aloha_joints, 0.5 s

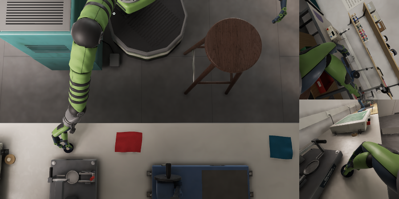R joints 44 41 -26 87 50 -20 32, 412 -958 24, 55 -43 -72, -63 -78 -1, 5, tips 17 25 147, 15 54 143, 7 36 70. L joints 17 28 13 122 -67 -56 107, 618 69 297, 5 -100 7, -100 -4 5, 118, tips 15 27 141, 23 -110 144, 6 -110 144. Torso joints 479. Camera 638 -613 1278, -8 8 -99, 71 71 0
[0.304, 0.497, 0.234, 2.134, -1.165, -0.971, 1.865, 1.00, 0.015, 0.027, 0.141, 0.023, -0.110, 0.144, 0.006, -0.110, 0.144, 0.774, 0.710, -0.453, 1.525, 0.879, -0.358, 0.552, 0.05, 0.017, 0.025, 0.147, 0.015, 0.054, 0.143, 0.007, 0.036, 0.070, 0.479]

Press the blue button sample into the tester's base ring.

[0.304, 0.498, 0.235, 2.134, -1.165, -0.971, 1.864, 1.00, 0.015, 0.027, 0.141, 0.023, -0.110, 0.144, 0.006, -0.110, 0.144, 0.596, 0.750, -0.686, 1.369, 1.503, -0.201, 0.039, 0.00, 0.016, 0.027, 0.147, 0.015, 0.053, 0.142, 0.006, 0.035, 0.073, 0.479]
